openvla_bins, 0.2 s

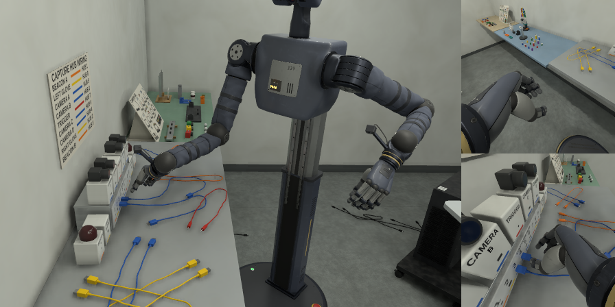R -366 127 1391, -64 73 24, -7 -36 93, 11, tips 14 28 124, 15 68 126, 7 42 71, -10 39 63, -21 38 57. L 364 129 1090, -53 69 49, 33 -36 87, 30, tips 15 -24 124, 21 -69 125, 4 -69 125, -12 -70 122, -27 -72 109. Base. Camera 776, 5 -92 -40

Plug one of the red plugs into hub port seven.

130 126 127 128 128 128 32 128 128 128 128 128 128 128 128 129 128 128 128 128 128 129 128 128 128 128 128 128 79 128 128 128 128 128 128 128 128 128 128 128 128 128 128 128 128 128 128
